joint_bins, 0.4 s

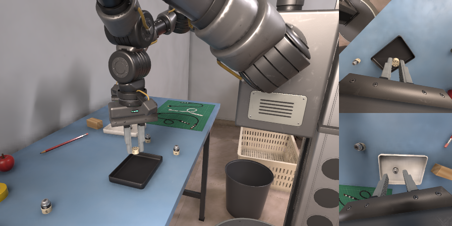R joints 108 -16 -121 71 -61 27 -116, 532 69 54, 0 0 -100, 91 42 0, 40. L joints -47 142 37 143 -51 4 136, 356 298 85, 0 0 -100, 71 71 0, 19. Torso joints 595. Base. Camera 58 728 370, 40 -85 -35, -91 -42 0

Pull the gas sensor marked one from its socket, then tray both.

153 129 136 125 116 153 122 168 99 131 123 122 133 101 123 0 128 128 128 128
